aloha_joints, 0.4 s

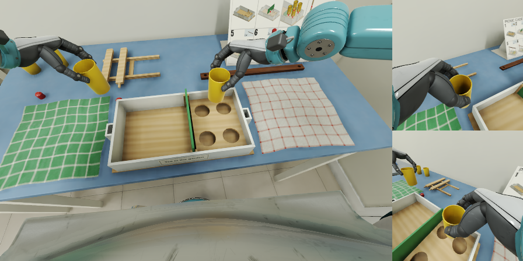R joints 113 57 -110 122 77 -30 68, 470 -97 181, -16 55 -82, 96 30 1, 50, tips 16 12 124, 21 78 125, 4 77 125. L joints 79 76 -69 111 88 -44 46, 527 272 186, 1 -57 -82, -100 -2 0, 50, tips 15 -11 124, 21 -77 125, 4 -77 125. Torso joints 273. Base. Camera 146 -5 489, 47 -4 -88, -8 -100 0
[1.377, 1.320, -1.212, 1.931, 1.537, -0.763, 0.809, 0.53, 0.015, -0.011, 0.124, 0.021, -0.077, 0.125, 0.004, -0.077, 0.125, 1.965, 0.995, -1.928, 2.133, 1.350, -0.527, 1.179, 0.52, 0.016, 0.012, 0.124, 0.021, 0.078, 0.125, 0.004, 0.077, 0.125, 0.273, 0.000, 0.000, 0.000]

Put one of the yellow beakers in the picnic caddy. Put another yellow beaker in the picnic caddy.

[1.363, 1.288, -1.188, 2.022, 1.653, -0.793, 0.657, 0.37, 0.016, -0.021, 0.124, 0.021, -0.071, 0.125, 0.004, -0.072, 0.124, 1.965, 1.170, -1.926, 2.266, 1.625, -0.548, 0.773, 0.37, 0.017, 0.022, 0.123, 0.021, 0.071, 0.124, 0.005, 0.074, 0.124, 0.273, 0.000, 0.000, 0.000]
